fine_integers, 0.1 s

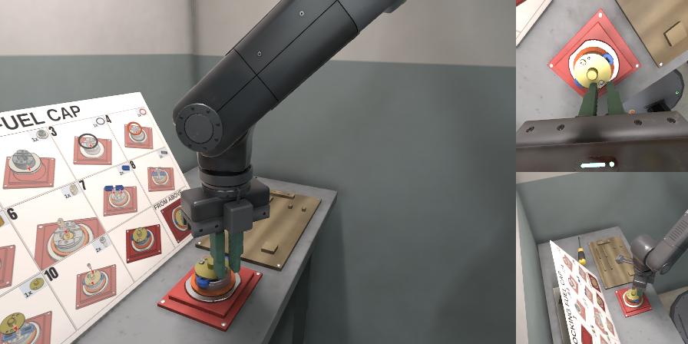R 546 149 50, 1 0 -100, -42 -91 0, 13. Base. Camera 295 455 344, 51 -78 -35, -83 -56 2
54634,14851,5031,30659,-6824,85,1309,0,0,0

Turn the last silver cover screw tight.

54684,14465,5053,31398,831,60,1309,-2,-3,0
